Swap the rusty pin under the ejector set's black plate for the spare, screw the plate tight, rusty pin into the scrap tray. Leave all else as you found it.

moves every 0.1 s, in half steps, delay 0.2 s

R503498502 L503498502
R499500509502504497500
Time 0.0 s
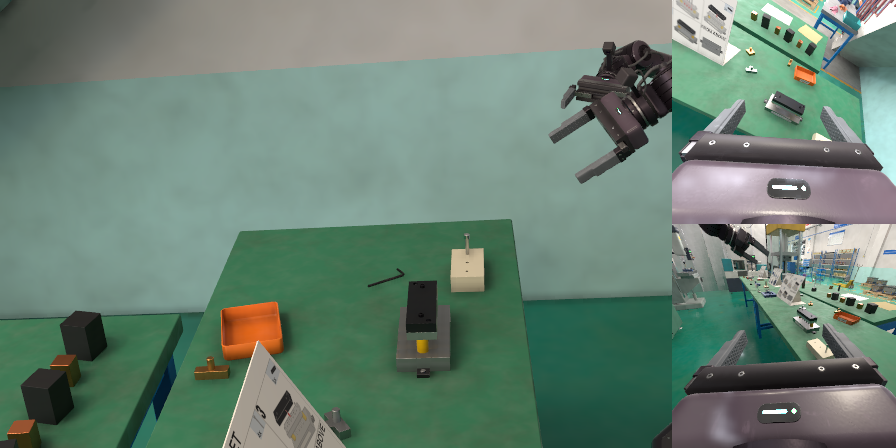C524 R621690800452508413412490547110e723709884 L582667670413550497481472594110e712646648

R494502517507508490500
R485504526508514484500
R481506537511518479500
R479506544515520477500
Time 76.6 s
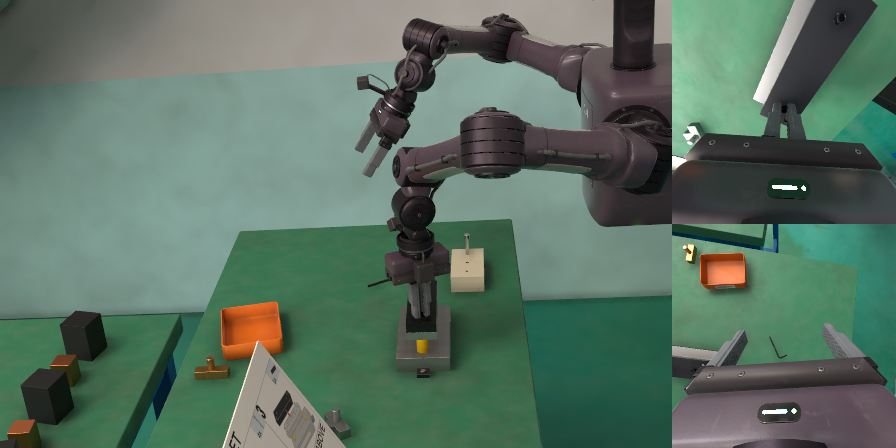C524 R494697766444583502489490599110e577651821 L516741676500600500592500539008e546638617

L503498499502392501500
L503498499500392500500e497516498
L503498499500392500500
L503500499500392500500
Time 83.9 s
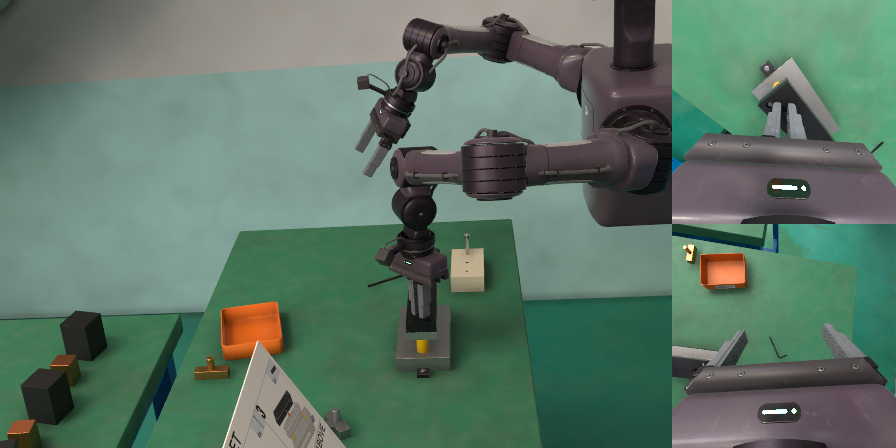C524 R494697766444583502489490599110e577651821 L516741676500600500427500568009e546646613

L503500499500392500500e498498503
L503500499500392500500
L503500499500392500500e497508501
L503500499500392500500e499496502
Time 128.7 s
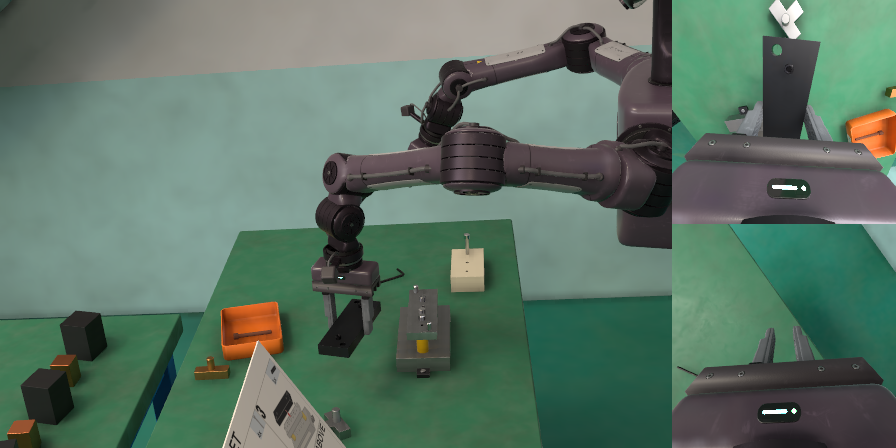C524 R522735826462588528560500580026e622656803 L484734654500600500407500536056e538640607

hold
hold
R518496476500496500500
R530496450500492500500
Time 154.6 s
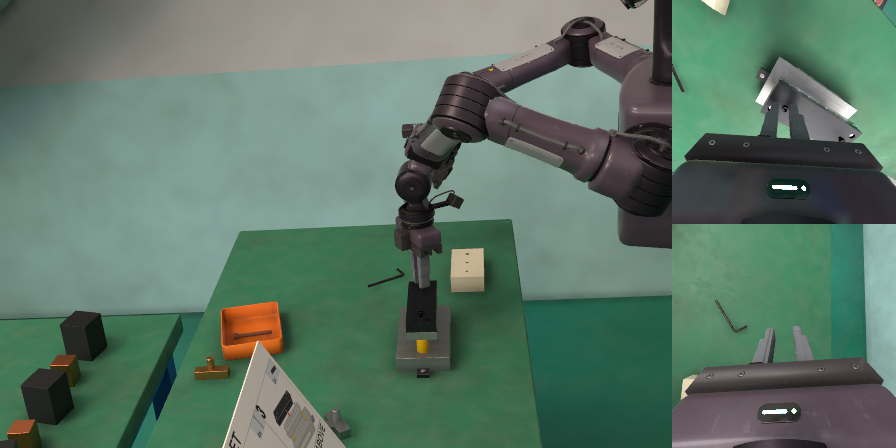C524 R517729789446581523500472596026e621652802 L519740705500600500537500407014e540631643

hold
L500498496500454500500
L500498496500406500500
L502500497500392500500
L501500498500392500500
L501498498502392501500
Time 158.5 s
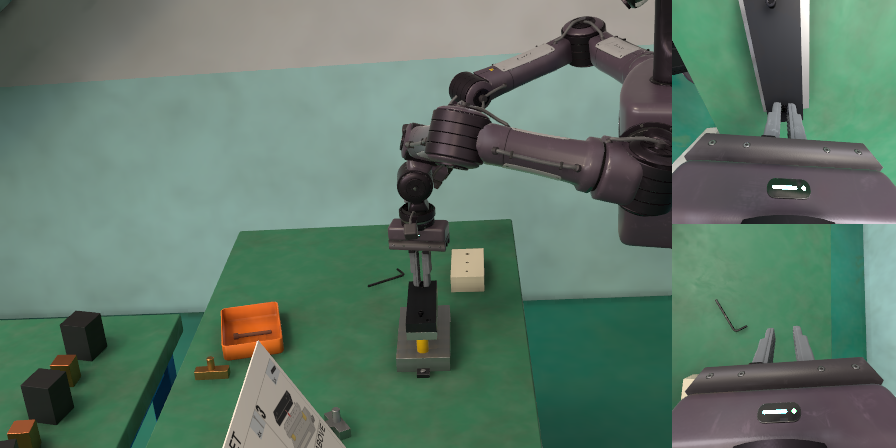C524 R517729789446581523500472596026e620652802 L519740705501600500408501539009e535641638

L499500497502608501500
L499500497502608501500
L499500497500608500500e505492510
L499498497500608500500e500504504
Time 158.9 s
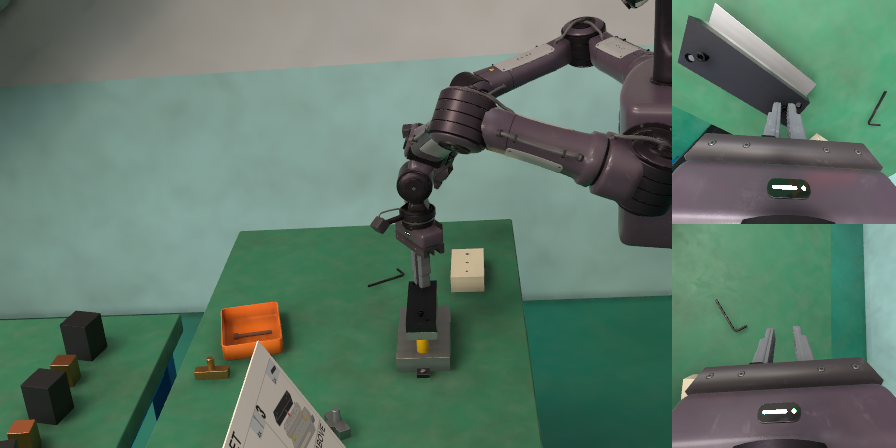C524 R517729789446581523500472596026e620652802 L519740705500600500467500594009e538635641

L499500497502608501500e499504502
L498500499502608501500e501500503
L499500497502608501500e500504504
L499500497502608501500e498508503
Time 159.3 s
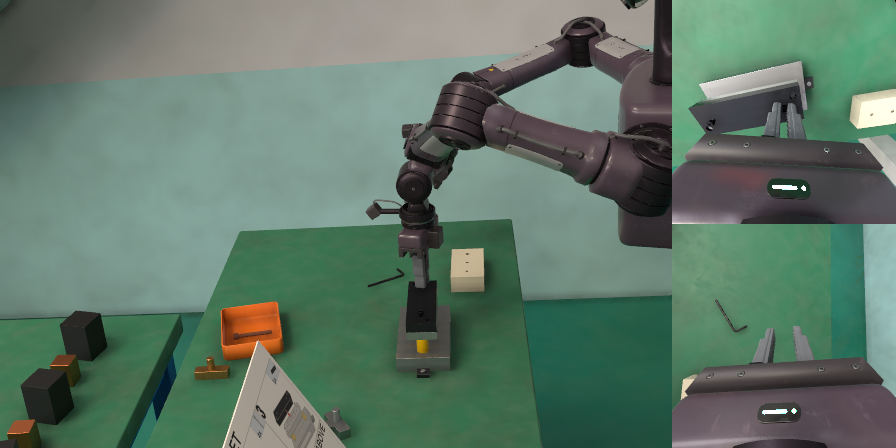C524 R517729789446581523500472596026e620652802 L519741705500600500548500588009e538634641

L499500497500608500500e500504504
L499498497500608500500e498506506
L499498497502606501500e498506503
L499500497502606501500e501500506
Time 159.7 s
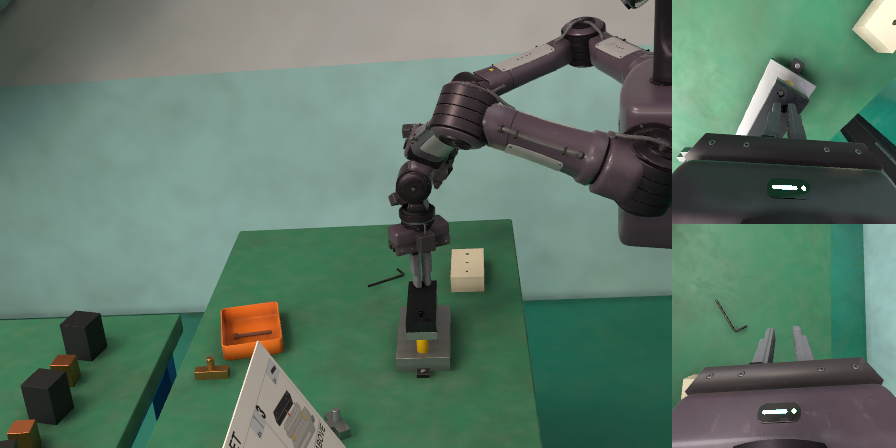C524 R517729789446581523500472596026e620652802 L519741705501600500597500523009e538634641

L499500497500608500500e500502507
L499500497500610500500e498508506
L499500497500608500500e501502506
L499498497502600501510
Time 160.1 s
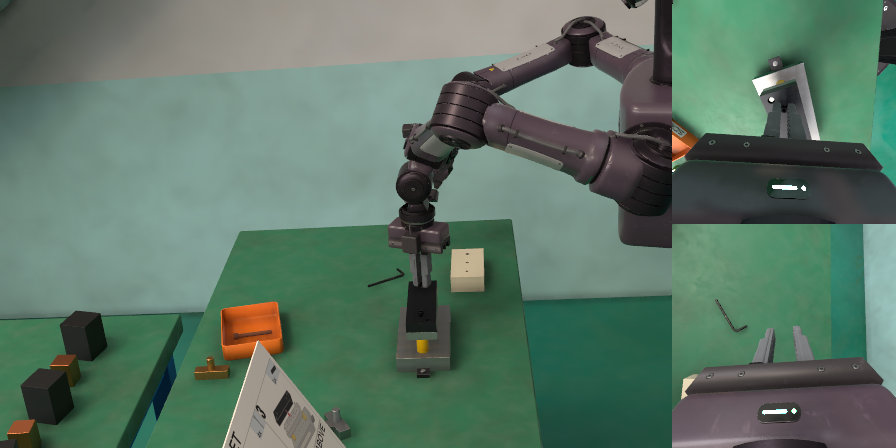C524 R517729789446581523500472596026e620652802 L519741705501600500582499443009e538634642

L499498497502562501506
hold
hold
L501498498500500500500
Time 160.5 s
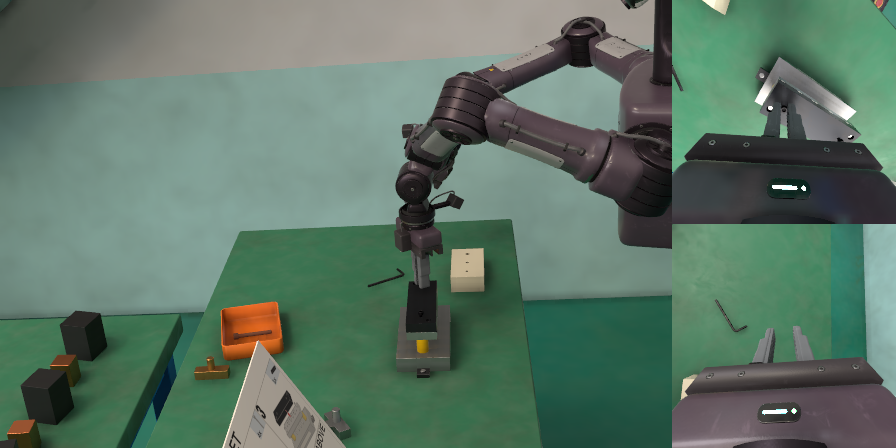C524 R517729789446581523500472596026e620652802 L519741705501600500537500407009e539632642

hold
hold
hold
L502500497
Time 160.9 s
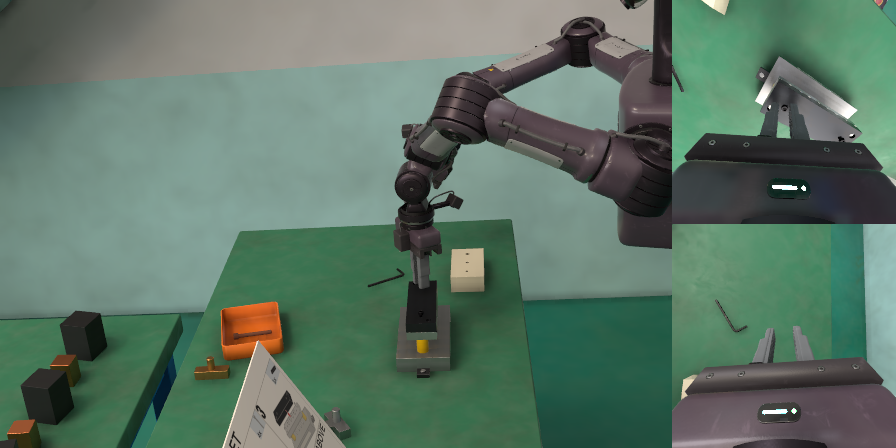C524 R517729789446581523500472596026e621652802 L519741705501600500537500407015e539632642

hold
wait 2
L501500498500454500500
L501500498500406500500
L502500497500392500500
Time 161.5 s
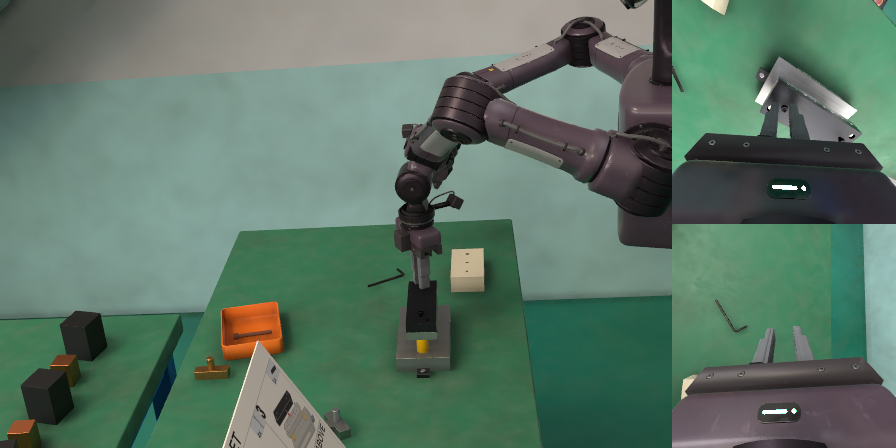C524 R517729789446581523500472596026e621652802 L519741705500600500537500407015e539632642

L502498497500392500500
L502498497500392500500
L502498497499392502500
L501500498499392502500
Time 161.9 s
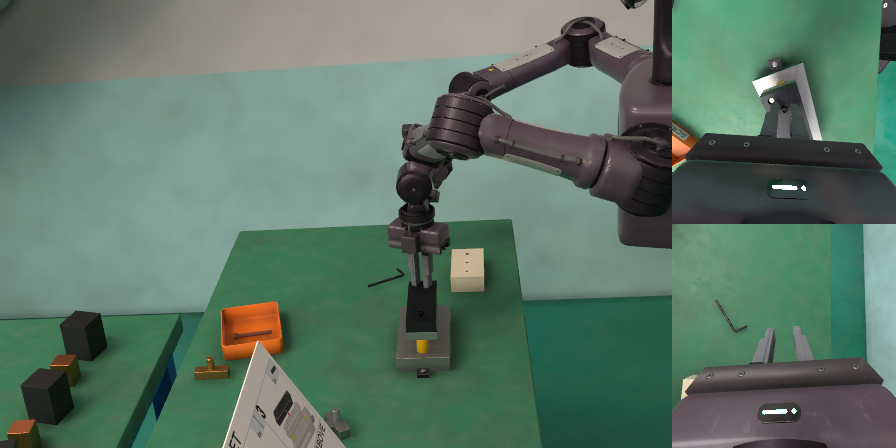C524 R517729789446581523500472596026e621652802 L519741705501600500591500459015e536638639

L501500498500394500500
L502500497500392500500e494526498
L502498497500392500500e497512501
L502498497500392500500e499506502
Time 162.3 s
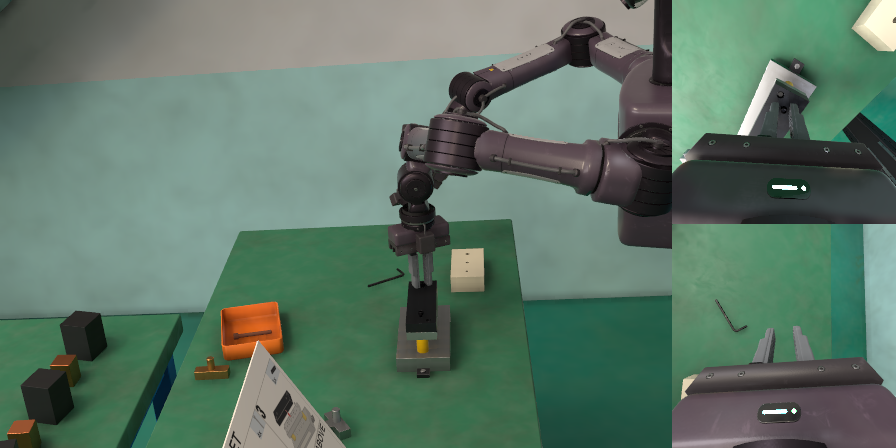C524 R517729789446581523500472596026e621652802 L519741705500600500587500550015e534646637

L501498498502392501500e501500506
L501500498500392500500e501500506
L502498497500392500500e502496508
L502498497500392500500
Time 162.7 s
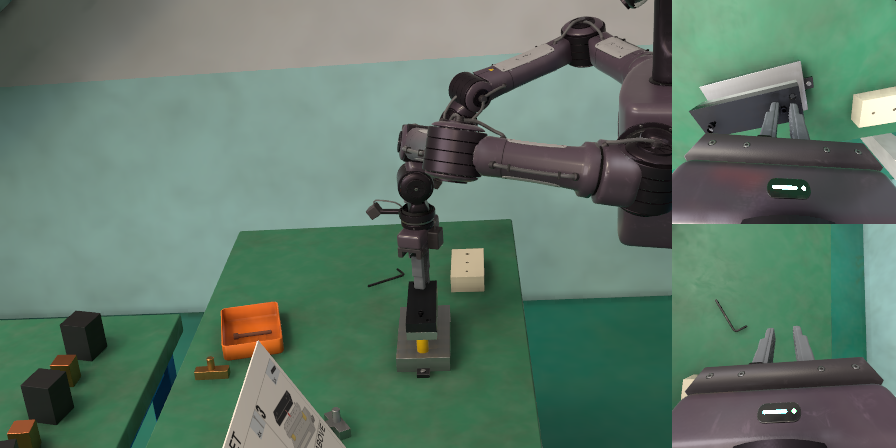C524 R517729789446581523500472596026e621652802 L519741705500600500531500595015e534646636

L502498497500392500500e500504507
L500500496500392500500e500504507
L501498498500392500500e501498506
L502500497500392500500e501498506
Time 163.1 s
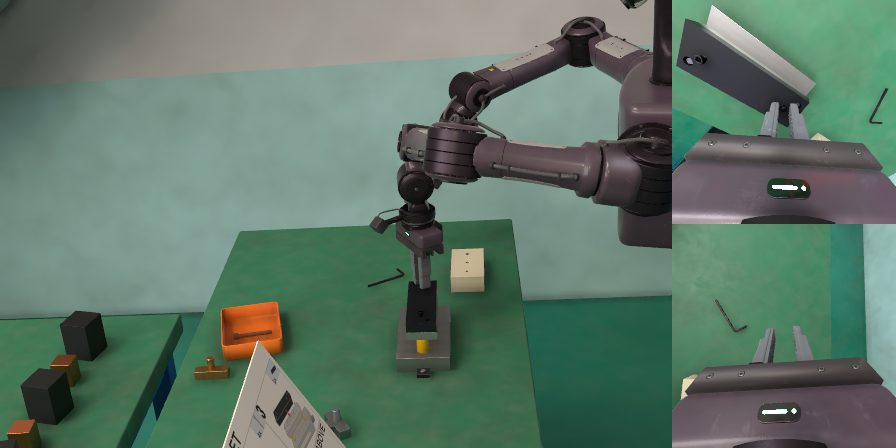C524 R517729789446581523500472596026e621652802 L519741705500600500450500587015e534646637

L502498497500392500500e501498506
L502498497500392500500e500506504
L501498498500400500500e500504507
L501500498500438500500
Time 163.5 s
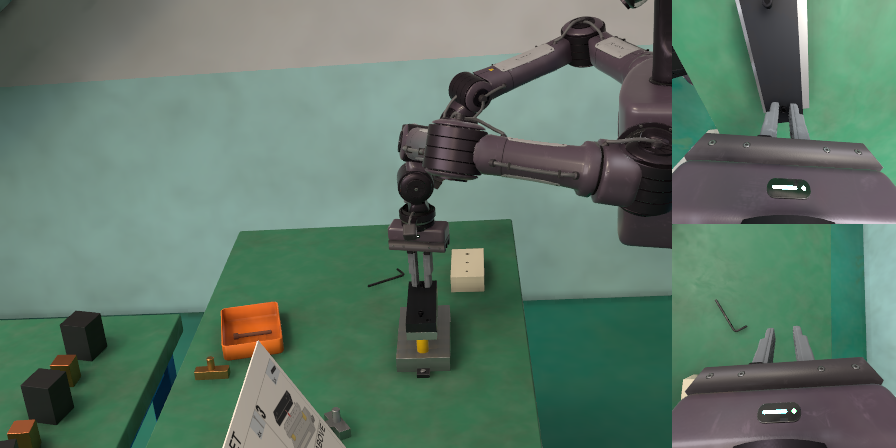C524 R517729789446581523500472596026e621652802 L519741705500600500402500521015e534646637

L501500498500480500500
L502500497
L502498497500500500485
hold
